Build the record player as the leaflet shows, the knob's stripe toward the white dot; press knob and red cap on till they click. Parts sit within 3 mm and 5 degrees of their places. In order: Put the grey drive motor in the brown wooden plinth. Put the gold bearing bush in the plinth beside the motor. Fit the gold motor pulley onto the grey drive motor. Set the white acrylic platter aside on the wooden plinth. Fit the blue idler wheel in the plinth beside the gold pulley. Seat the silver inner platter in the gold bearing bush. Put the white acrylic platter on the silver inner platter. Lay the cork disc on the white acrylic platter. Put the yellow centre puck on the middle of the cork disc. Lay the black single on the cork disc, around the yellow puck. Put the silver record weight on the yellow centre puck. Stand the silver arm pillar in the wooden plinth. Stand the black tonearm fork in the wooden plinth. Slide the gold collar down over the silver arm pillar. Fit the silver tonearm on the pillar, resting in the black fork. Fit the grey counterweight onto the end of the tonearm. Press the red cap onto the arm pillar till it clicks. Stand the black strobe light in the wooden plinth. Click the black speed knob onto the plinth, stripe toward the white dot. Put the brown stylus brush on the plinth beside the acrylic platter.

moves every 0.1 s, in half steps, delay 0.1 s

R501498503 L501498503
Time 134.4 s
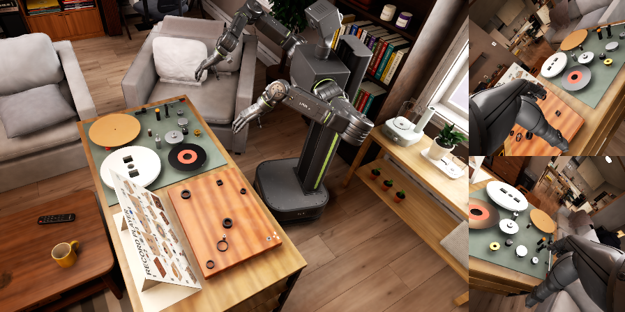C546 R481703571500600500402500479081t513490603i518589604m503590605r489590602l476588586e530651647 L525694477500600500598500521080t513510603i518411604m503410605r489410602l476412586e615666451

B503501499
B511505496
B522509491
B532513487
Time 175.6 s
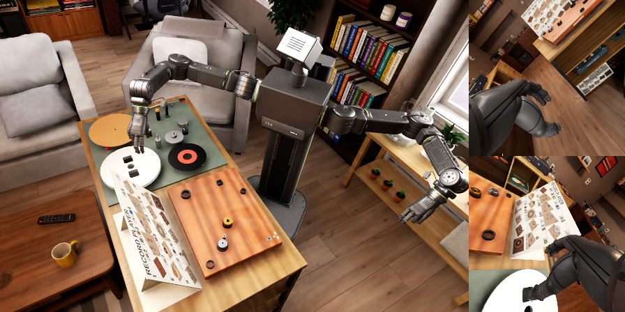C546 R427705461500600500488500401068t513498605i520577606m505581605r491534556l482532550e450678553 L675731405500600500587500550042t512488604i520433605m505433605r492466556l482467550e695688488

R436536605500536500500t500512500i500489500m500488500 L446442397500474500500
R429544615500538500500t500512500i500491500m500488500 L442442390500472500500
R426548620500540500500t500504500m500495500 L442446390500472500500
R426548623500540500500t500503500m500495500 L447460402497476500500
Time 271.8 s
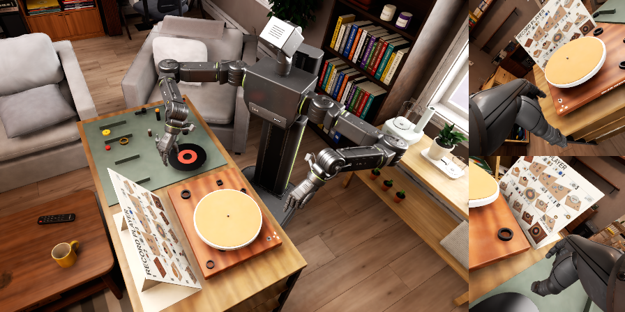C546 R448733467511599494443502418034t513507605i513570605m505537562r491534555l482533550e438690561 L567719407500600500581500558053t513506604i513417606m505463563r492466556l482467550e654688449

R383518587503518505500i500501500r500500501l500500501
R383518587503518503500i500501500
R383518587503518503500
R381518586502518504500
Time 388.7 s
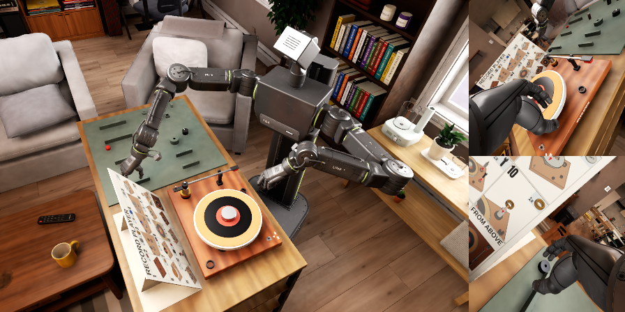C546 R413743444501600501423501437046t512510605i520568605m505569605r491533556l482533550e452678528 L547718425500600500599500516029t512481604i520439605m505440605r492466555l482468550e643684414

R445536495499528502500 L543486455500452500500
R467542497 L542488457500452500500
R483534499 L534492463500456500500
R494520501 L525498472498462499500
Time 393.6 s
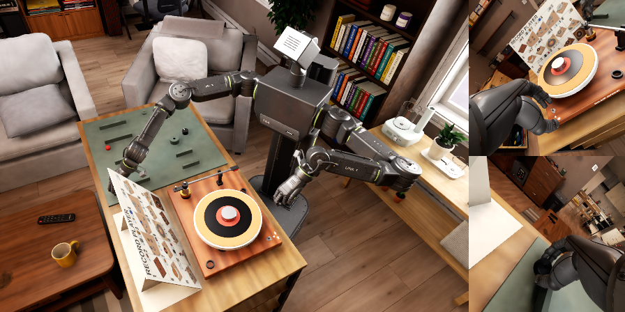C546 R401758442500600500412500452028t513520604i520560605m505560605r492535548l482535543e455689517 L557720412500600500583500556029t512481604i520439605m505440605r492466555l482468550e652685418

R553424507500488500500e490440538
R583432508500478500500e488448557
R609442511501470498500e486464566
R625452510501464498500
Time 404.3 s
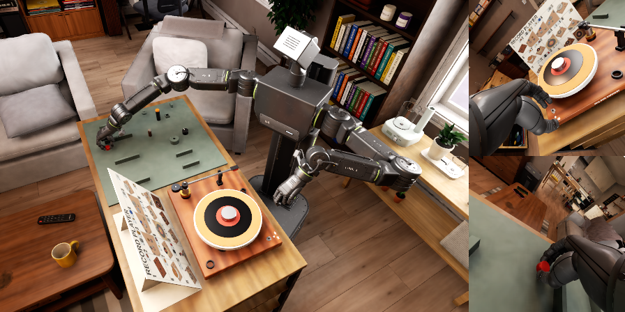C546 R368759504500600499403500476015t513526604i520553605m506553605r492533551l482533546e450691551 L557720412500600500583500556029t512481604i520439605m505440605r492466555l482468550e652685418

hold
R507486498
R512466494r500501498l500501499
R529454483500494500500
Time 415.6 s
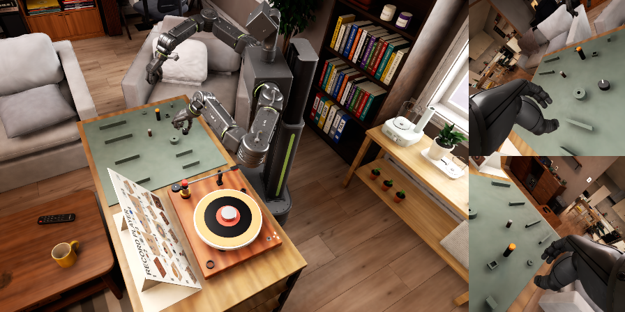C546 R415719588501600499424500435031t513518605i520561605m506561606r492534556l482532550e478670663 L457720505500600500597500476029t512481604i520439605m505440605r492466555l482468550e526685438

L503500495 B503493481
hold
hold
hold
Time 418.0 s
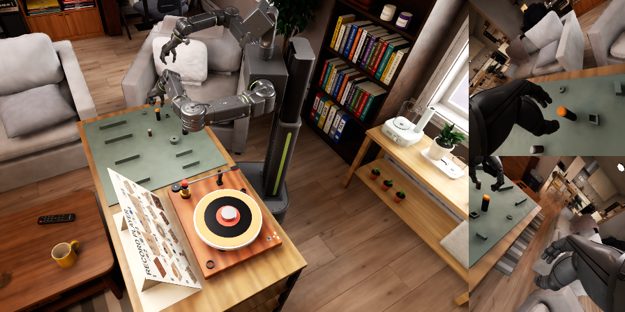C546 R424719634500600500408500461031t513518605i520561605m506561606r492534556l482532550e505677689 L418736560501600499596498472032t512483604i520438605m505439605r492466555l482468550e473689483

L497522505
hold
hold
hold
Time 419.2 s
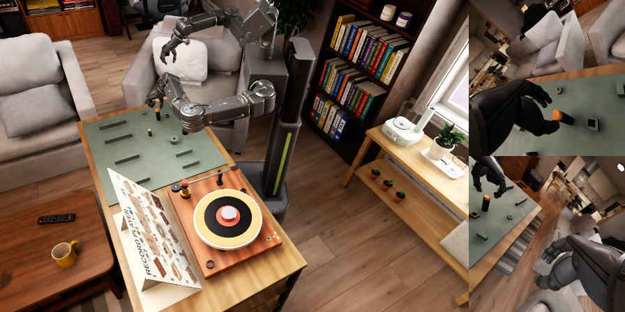C546 R424719634500600500408500461031t513518605i520561605m506561606r492534556l482532550e505676689 L417740561500600499596500472032t512483604i520438605m505439605r492466555l482468550e472692486

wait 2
L504514499502498501500
L504528499
L504538499
L504538499
L501526498
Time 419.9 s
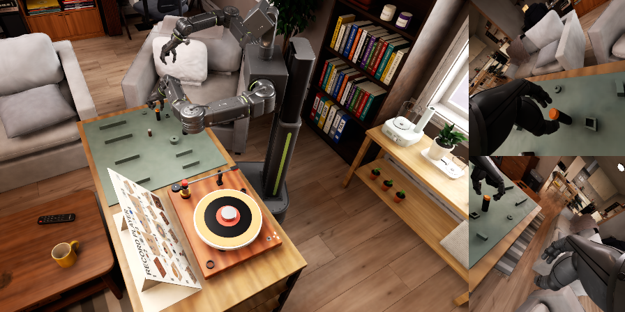C546 R424719634500600500408500461031t513518605i520561605m506561606r492534556l482532550e505676689 L417744561500600500596500473032t512483604i520438605m505439605r492466555l482468550e472694485

hold
L501504498
Lt501497500i500503500m500502500
Lt501491500i500509500m500508500
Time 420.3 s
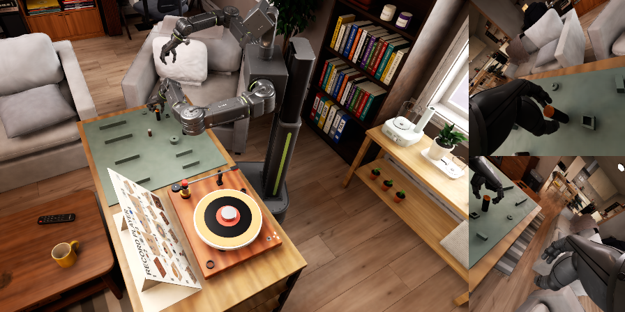C546 R424719634500600500408500461031t513518605i520561605m506561606r492534556l482532550e505676689 L417747561500600500596500473032t512483604i520438605m505439605r492466555l482468550e472696486

Lt500488500i500512500m500511500
Lt500497500i500502500m500502500
Lt500495499i500503499m500502499r500500499
Lt501490497i499504498m500503498r500500497l501499498
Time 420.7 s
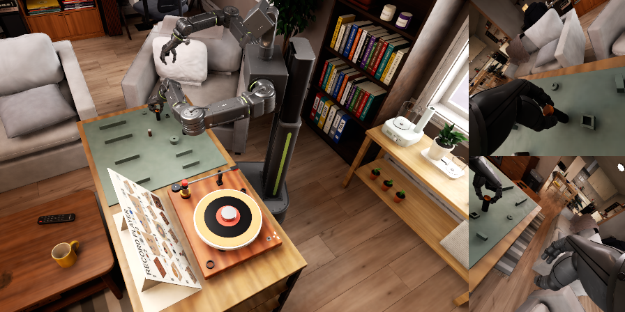C546 R424719634500600500408500461031t513518605i520561605m506561606r492534556l482532550e505676689 L417747561500600500596500473016t512475605i520447606m506447605r492466555l482468550e472696486

Lt501489497i499506498m499505498
Lt501490497i499506498m499505498
Lr500500498l500500498
Lt501490497i499506498m500504499r500500498
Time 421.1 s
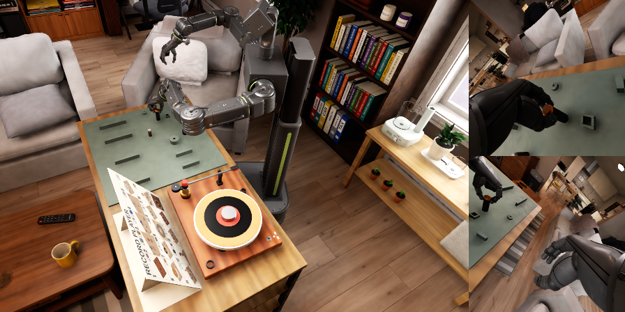C546 R424719634500600500408500461031t513518605i520561605m506561606r492534556l482532550e505676689 L417747561500600500596500473014t513473604i520447605m505447604r492466553l482467548e472696486

Lr500500498l500500498
hold
Lr500500498l500499498
L503488493
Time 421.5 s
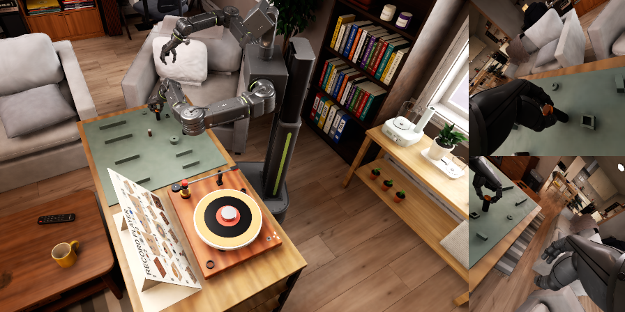C546 R424719634500600500408500461031t513518605i520561605m506561606r492534556l482532550e505676689 L417747561500600500596500473013t513473604i520447605m505447605r492466551l482467546e472696486

L505468485e502478491
L509458459500498500500r500499498l500499499e513470466
L513464423500492500500
L517476391500486500500
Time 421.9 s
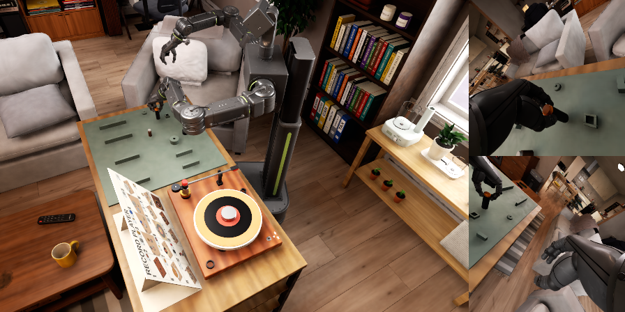C546 R424719634500600500408500461031t513518605i520561605m506561606r492534556l482532550e505676689 L417744559499600500596501473013t513473604i520447605m505447605r492466549l482466544e473694484

L520482368500482500500
L522486359500482500500
L523488355500482498500t500490497r500499499l500500499e573490409
L523490355500482498500e582488411
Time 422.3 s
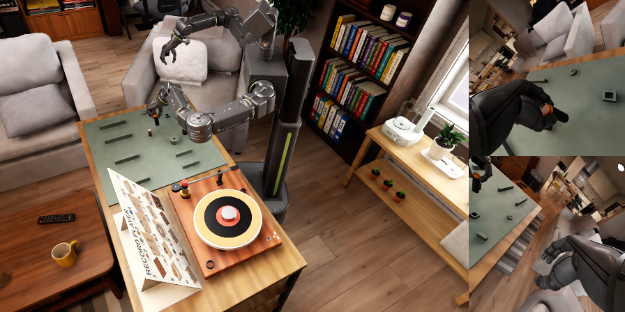C546 R424719634500600500408500461031t513518605i520561605m506561606r492534556l482532550e505677689 L420740540499600501598501481013t513473604i520447605m505447605r492465548l482465543e481692469

L523490355500482498500e582488421
L523490355500482498500e589490424
L521490355500482500500
L521488355500482500500
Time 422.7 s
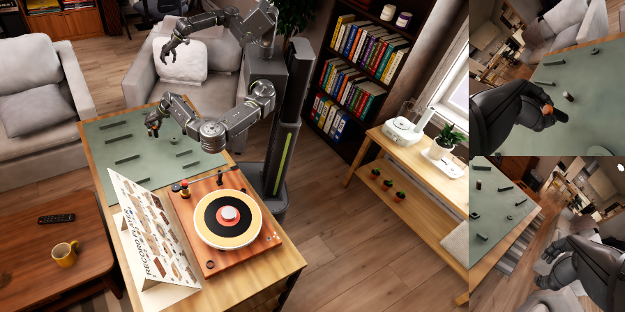C546 R424719634500600500408500461031t513518605i520561605m506561606r492534556l482532550e505676689 L423739517499600501600501491013t512473604i520447605m505447605r492465547l481465542e495690455

L521488355498482500500
L524488357498482499500
L524488357498482499500
L526488358500482500500
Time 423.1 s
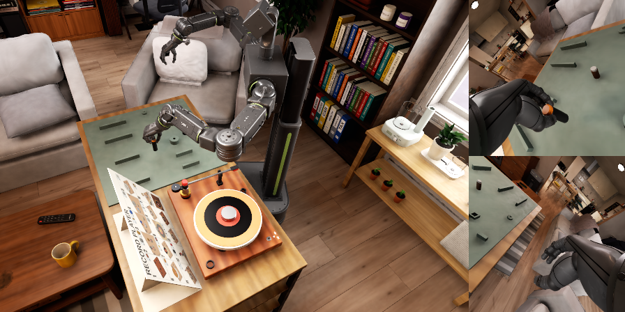C546 R424719634500600500408500461031t513518605i520561605m506561606r492534556l482532550e505677689 L427737494499600500600501501013t512473604i520447605m505447605r492465547l481465542e510690446

L530488359500482500500
L535488360500480500500
L539488359500480500500
L543488362500480500500
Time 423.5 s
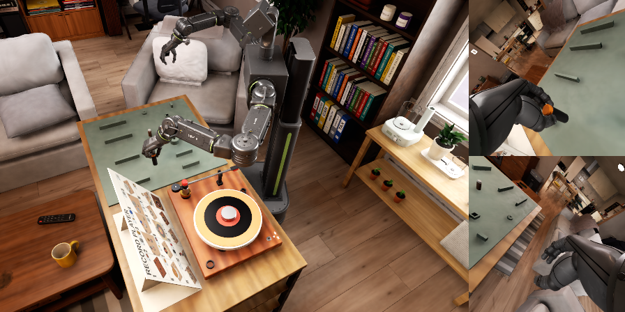C546 R424719634500600500408500461031t513518605i520561605m506561606r492534556l482532550e505677689 L431735471499600501599500511013t512473604i520447605m505447605r492465547l481465542e523690441

L548488363498480500500
L550486365498480500500
L555486368498480500500
L562486370500478498500
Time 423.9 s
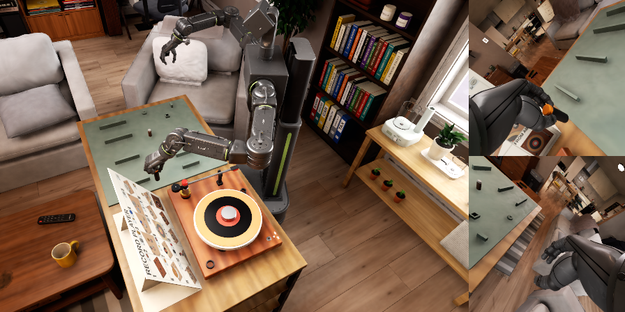C546 R424719634500600500408500461031t513518605i520561605m506561606r492534556l482532550e505677689 L438734448499600501598501522013t512473604i520447605m505447605r492465547l481465542e535689439

L567486373500478500500
L571486374498478500500
Re498500500 L574486378498478500500e552502502
L578484379498478500500
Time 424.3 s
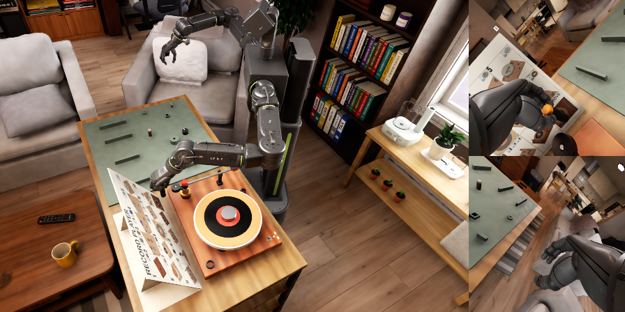C546 R424719634500600500408500461031t513518605i520561605m506561606r492534556l482532550e505677689 L448732427499600501594500534013t512473604i520447605m505447605r492465547l481465542e545688439

L583486382500478500500
L586486385500478498500
L589486389500478498500
L591484390498478499500
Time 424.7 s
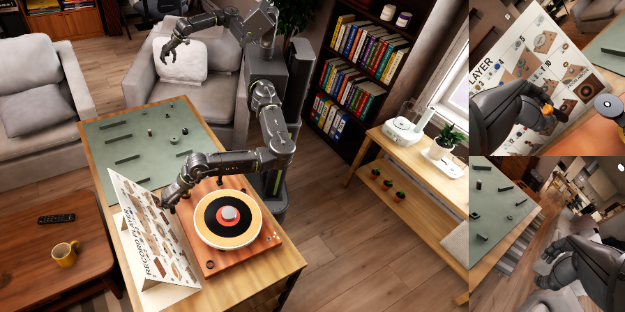C546 R424719634500600500408500461031t513518605i520561605m506561606r492534556l482532550e505677689 L461730407499600501589500545013t512473604i520447605m505447605r492465547l481465542e554688439

L593484390498478500500
L594484392498478500500
L596486391498476500500t502490497m500505498r500499500e515504503
L592486392500476500500e502504501
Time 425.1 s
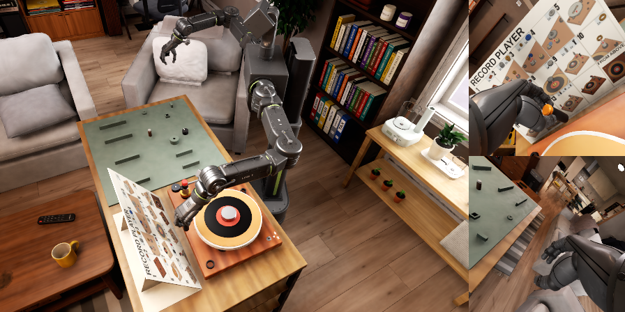C546 R424719633500600500408500461031t513518605i520561605m506561606r492534556l482532550e505677689 L475727389499600500583500555013t512473604i520447605m505447605r492465547l481465542e559688440

L590488394500474500500e494504499
L580500405498478500500e485502497
L568522422498484499500e483502498
L549540445498490499500e485506499
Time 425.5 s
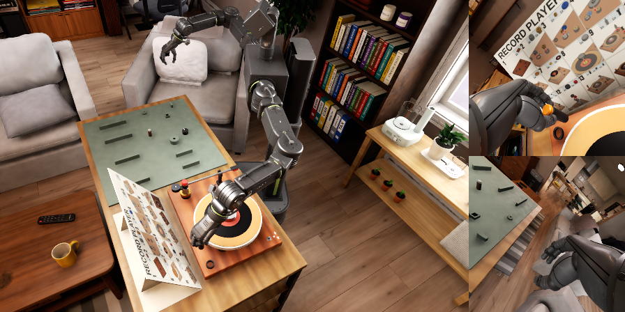C546 R424719633500600500408500461031t513518605i520561605m506561606r492534556l482532550e505677689 L490726372499600501575500566013t512473604i520447605m505448604r492464547l481465542e559689440

L530554468
L515548486
hold
hold
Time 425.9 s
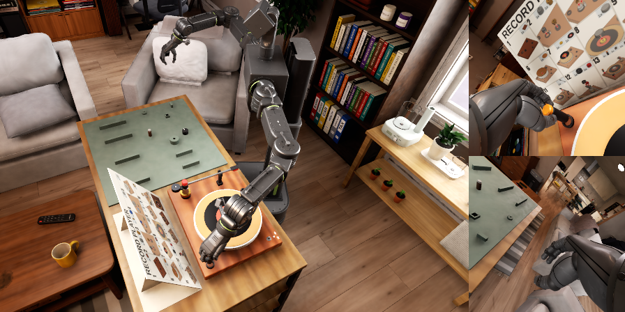C546 R424719633500600500408500461031t513518605i520561605m506561606r492534556l482532550e505677689 L496734364500600500572500569013t512473604i520447605m505448604r492464547l481465542e557690440

L502502501
hold
hold
hold
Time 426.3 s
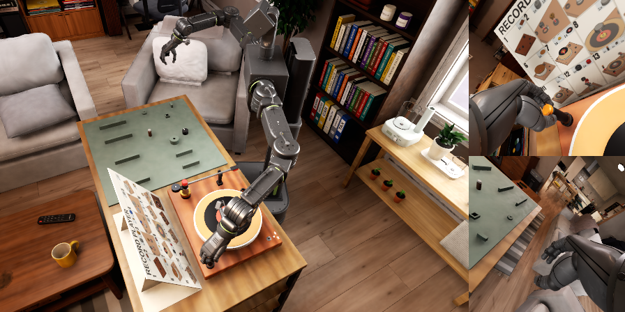C546 R424719633500600500408500461031t513518605i520561605m506561606r492534556l482532550e505677689 L496735364500600500572500569013t512473604i520447605m505448604r492464547l481465542e557690440

L501498504498500500500
L501500506
L503504505499500502500
L503508505
L503510503
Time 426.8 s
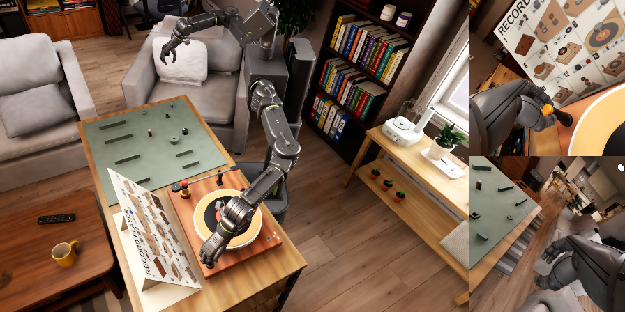C546 R424719633500600500408500461031t513518605i520561605m506561606r492534556l482532550e505677689 L496736365499600499572501569013t512473604i520447605m505448604r492464547l481465542e558690440

L502510501
L502510501
L500510502
Lt500490497
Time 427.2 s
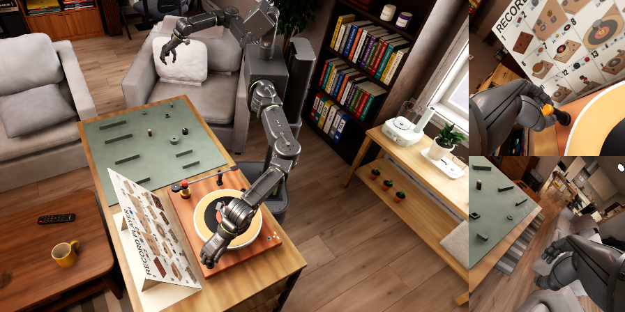C546 R424719633500600500408500461031t513518605i520561605m506561606r492534556l482532550e505677689 L496738365499600499572502569013t512473604i520447605m505448604r492464547l481465542e558690440

hold
hold
hold
hold
Lt500495499i500503499m500502499
